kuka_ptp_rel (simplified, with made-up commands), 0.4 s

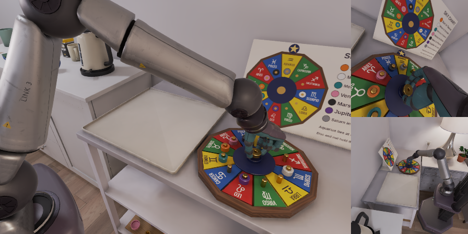R joints 10 33 -29 91 50 33 -52, 581 -256 60, -1 1 -100, 97 -25 -2, 25, tips 15 28 124, 24 67 126, 6 67 125, -10 42 58, -22 41 53. Torso joints 470. Base. Camera 133 -420 462, 56 62 -55, 73 -69 -3

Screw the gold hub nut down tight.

PTP_REL {A1 -24.34, A2 18.35, A3 -32.17, A4 -4.29, A5 -8.91, A6 11.04, A7 56.43}
GRIP(10.3)
SET_index({index_x -0.2, index_y -1.3, index_z 0.0})
SET_ring({ring_x -0.3, ring_y 1.1, ring_z -1.3})
